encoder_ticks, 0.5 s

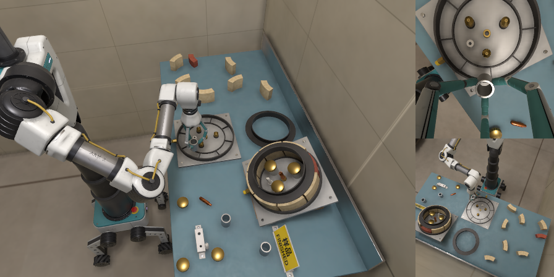R joints 50 26 -70 112 56 -103 136, 482 -34 117, -1 -1 -100, 49 -87 0, 32, tips 0 -22 199, 19 11 199, -20 12 199. Torso joints 485. Base. Camera 448 -792 1086, 8 62 -78, 98 -18 -4
2614,2344,1257,3317,2691,876,3595,32,0,-22,199,19,11,199,-20,12,199,485,0,0,2048

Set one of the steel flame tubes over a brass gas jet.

2671,2119,1201,3072,2664,919,3614,17,0,-10,195,3,1,194,-4,3,194,486,0,0,2048
